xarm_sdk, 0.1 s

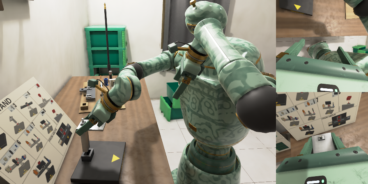R 677 44 940, 66 -34 -68, -44 -90 2, 59. L 336 85 1047, 21 -38 -90, -55 -81 21, 110. Base. Camera 724 627 1302, -36 -84 -39, -92 40 0
right.set_servo_cartesian([676.9, 43.8, 940.3, 178.6, -47.5, -25.4])
right.set_gripper_position(460)
left.set_servo_cartesian([336.5, 84.8, 1047.4, 166.6, -22.3, -29.0])
left.set_gripper_position(850)
base.move(0.0, 0.0, 0.0)

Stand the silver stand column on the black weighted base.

right.set_servo_cartesian([676.3, 44.4, 937.6, 178.3, -47.4, -25.2])
right.set_gripper_position(381)
left.set_servo_cartesian([336.4, 84.9, 1047.4, 166.6, -22.3, -29.0])
base.move(0.1, -0.1, 0.0)
